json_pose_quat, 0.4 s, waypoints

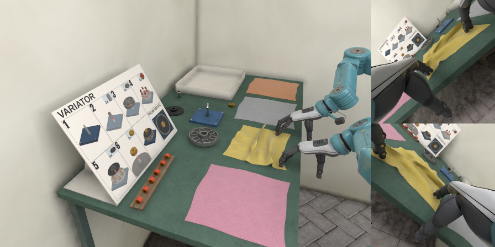R 560 -86 9, 11 0 -99, 99 3 11, 96, tips 15 -12 123, 21 106 124, 4 107 126. L 524 99 5, 16 1 -99, -99 -3 -16, 96, tips 15 12 123, 21 -105 124, 4 -106 125. Base. Camera 598 860 565, 35 -79 -50, -92 -40 0
{"right": {"position": [0.560, -0.086, 0.009], "rotation": [0.039, 0.696, 0.715, 0.039], "gripper": 0.096, "thumb": [0.015, -0.012, 0.123], "index": [0.021, 0.106, 0.124], "middle": [0.004, 0.107, 0.126]}, "left": {"position": [0.524, 0.099, 0.005], "rotation": [0.061, -0.717, 0.692, -0.054], "gripper": 0.096, "thumb": [0.015, 0.012, 0.123], "index": [0.021, -0.105, 0.124], "middle": [0.004, -0.106, 0.125]}, "base": [0.000, 0.000, 0.000]}

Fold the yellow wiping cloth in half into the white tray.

{"right": {"position": [0.560, -0.085, 0.005], "index": [0.021, 0.105, 0.124], "middle": [0.004, 0.106, 0.125]}, "left": {"position": [0.524, 0.099, 0.003], "rotation": [0.058, -0.717, 0.692, -0.052], "thumb": [0.015, 0.013, 0.123], "index": [0.021, -0.106, 0.124], "middle": [0.003, -0.107, 0.126]}}
